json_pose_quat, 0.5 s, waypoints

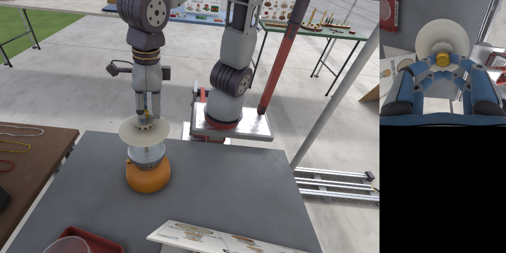R 610 -252 275, 0 0 -100, -99 -14 0, 21, tips 18 -18 147, 18 19 147, -18 6 143, -18 -6 143. Base. Camera 1047 -144 623, -75 0 -66, -6 99 8
{"arm": {"position": [0.610, -0.252, 0.275], "rotation": [0.000, 0.756, -0.654, -0.001], "gripper": 0.021, "thumb": [0.018, -0.018, 0.147], "index": [0.018, 0.019, 0.147], "middle": [-0.018, 0.006, 0.143], "ring": [-0.018, -0.006, 0.143]}, "base": [0.000, 0.000, 0.000]}

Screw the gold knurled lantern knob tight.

{"arm": {"position": [0.615, -0.251, 0.275], "rotation": [0.000, 0.636, -0.771, -0.001], "gripper": 0.007, "thumb": [0.018, -0.003, 0.141], "index": [0.018, -0.001, 0.139], "middle": [-0.018, -0.001, 0.139], "ring": [-0.018, 0.001, 0.139]}}
